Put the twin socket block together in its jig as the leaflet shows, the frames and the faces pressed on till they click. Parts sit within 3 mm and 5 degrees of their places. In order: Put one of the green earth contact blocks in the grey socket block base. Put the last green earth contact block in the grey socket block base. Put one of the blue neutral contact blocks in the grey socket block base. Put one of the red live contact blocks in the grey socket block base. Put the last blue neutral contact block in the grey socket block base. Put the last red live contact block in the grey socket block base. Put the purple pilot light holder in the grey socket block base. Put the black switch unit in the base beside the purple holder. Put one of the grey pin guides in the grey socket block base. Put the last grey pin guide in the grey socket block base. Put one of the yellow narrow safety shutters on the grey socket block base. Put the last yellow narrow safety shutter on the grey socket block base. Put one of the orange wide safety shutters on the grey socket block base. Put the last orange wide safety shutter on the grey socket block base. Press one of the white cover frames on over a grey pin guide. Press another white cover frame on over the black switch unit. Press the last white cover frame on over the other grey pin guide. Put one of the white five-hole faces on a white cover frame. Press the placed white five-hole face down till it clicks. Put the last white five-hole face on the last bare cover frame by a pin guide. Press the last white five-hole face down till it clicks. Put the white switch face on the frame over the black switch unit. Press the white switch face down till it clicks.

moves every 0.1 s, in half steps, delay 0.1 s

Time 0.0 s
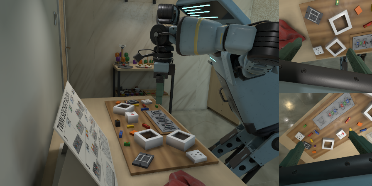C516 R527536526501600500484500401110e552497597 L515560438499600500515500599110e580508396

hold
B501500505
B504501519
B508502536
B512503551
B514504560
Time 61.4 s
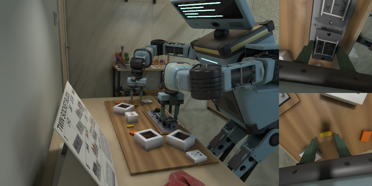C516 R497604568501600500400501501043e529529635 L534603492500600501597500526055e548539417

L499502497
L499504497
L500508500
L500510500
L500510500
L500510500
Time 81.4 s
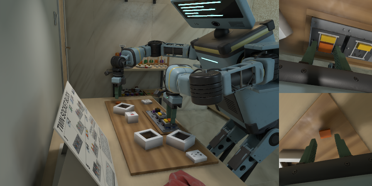C516 R468604577501600500525500597044e524531627 L536605493500600501474499597041e549543417

R500524500 L502478496500504500500
R500532500499502502500 L504474476500518500500
R500536500 L506474450500534500500
R501528498 L509482432500548500500
R501518498500500500483 L512490425500558500500
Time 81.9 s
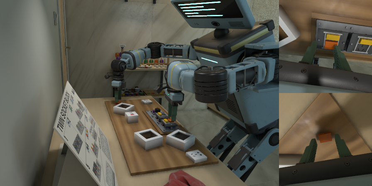C516 R468611577501600499526501597044e524534626 L537599487500600501488499599041e552540412

R498508499 L512496425500564500500e558480440
L512498427498566499540
R499502502500500500493 L511500429498562499540
R499500502 L510502430500554500540
R500490500500498500500 L508504440500542500536
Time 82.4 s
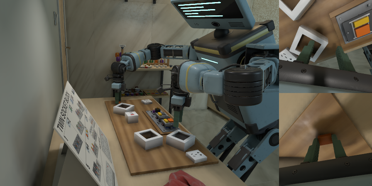C516 R468613577501600499526501597031e524536626 L540598467500600501545500589061e569536395

R503474497 L506506455498532499500
R511450489500496500500 L504510471498520499500
R523436477500492500500 L503510484500510500500
R545442456500488500500e500464500 L501506494500504500500
R563460438501486498500 L501502498500502500500
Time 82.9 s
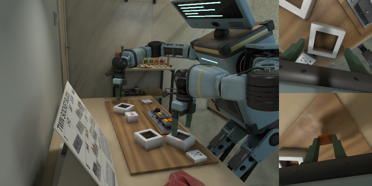C516 R471604574500600499522501598031e525531627 L541600456500600501567500574097e579536389

R572480428501484498500
R575494426501482498500
R576498424500482500500
R576498424500482500500
R573498425498482499500e483490458
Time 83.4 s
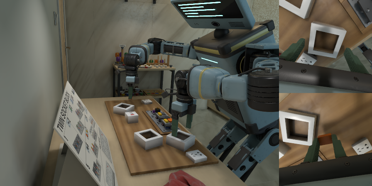C516 R491598555501600500507500600031e523527623 L541600455500600501567500574097e580536389

R575500426498480499500
R576498424500480500500
R576500424501482498500
R573498425501484498500
R575500426498484499500
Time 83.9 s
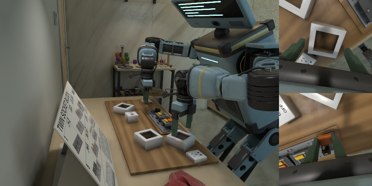C516 R512597535501600500488500599031e518525610 L541600455500600501567500574097e580536389

R573502427498486499500e488496427
R568506433500488500500
R552514448500490500500
R535520465500494500500
R516522483 L499500502
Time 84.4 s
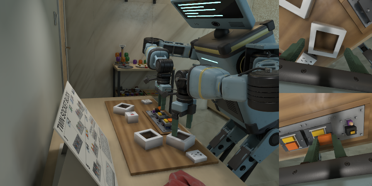C516 R530599517501600501476500597031e515526590 L541600455500600501567500574097e580536389

R504518495
R500512500
R500504500
hold
hold
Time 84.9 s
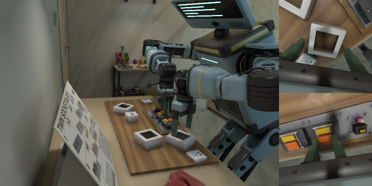C516 R532603514501600501475500597031e514528587 L541600455500600501567500574097e579536389

R500504500498498499500
R502506501
R502508501
R500506500
R500506500
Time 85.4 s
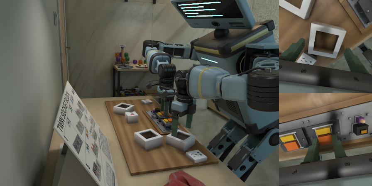C516 R533604514501600500474501597031e514529587 L541600455500600501567500574097e579536389

R500506500
hold
hold
R500500500
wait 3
R500500500500500500510
hold
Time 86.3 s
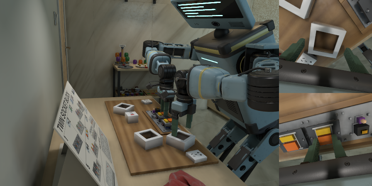C516 R533604514501600500474501597031e514530587 L541600455500600501567500574097e580536389

hold
hold
R500496500 L500504500
R500486500 L500516500
R489478506500494500500 L500528500
R466476518500486500500 L500536500
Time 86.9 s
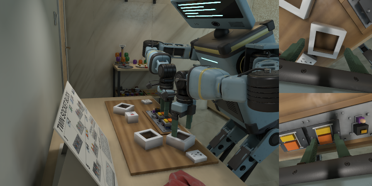C516 R533603514501600500474501597041e514529587 L541602455499600501567500574097e579537389

R442480530500478500500 L500538500
R420486540500468500500 L500528500
R411492545500460500500 L500516500500500500484
R409498546500456500500
R408500548502454501540
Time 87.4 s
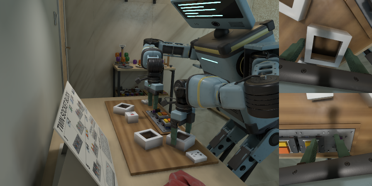C516 R516598523501600500451501587041e515527598 L541610455500600500567500574097e579541389

R408498548502454501540 L500500500500500500492
R411498545499456502540e505500524 L500496500
R414502544499460502539e504500517 L500486500
R422504541500466500500 L500468504500506500504
R439506531500474500500 L496448514500514500500
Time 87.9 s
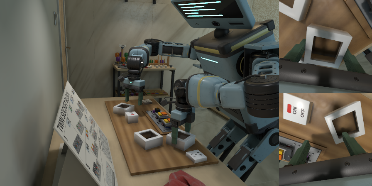C516 R491598535501600500420501560087e517528606 L541608455500600501567500574085e579540389

R458506521499484502500 L493438532500522500500
R475510513501492503500 L488442558500532500500e442468534
R486508507502496501500 L483454580498538499500
R495504502500498500500 L480472592498540499500
L481486596500540500500
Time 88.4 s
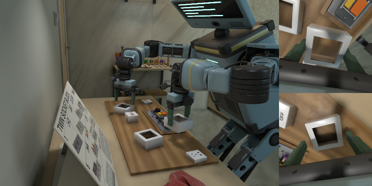C516 R480600540501600500412501548097e517530606 L539594468500600500583500555085e567533396

L482492592502536501500
L483500580502528501500
L488512558502520501500
L493520536500512500500e477506529
L496520516
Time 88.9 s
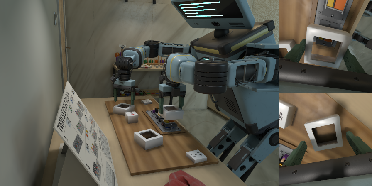C516 R480601540501600500412501548097e517530606 L534593491500600500596500528085e549534415

L498514504
hold
L501502498
hold
hold
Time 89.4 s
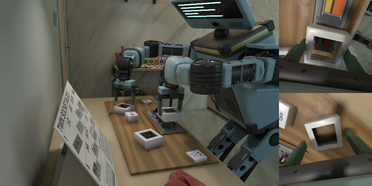C516 R480600540501600500412501548097e517530606 L534596493500600500597500526085e548535417

L500502500
L500504500502500501500
L500508500
L501510498
L501510498
L500510500
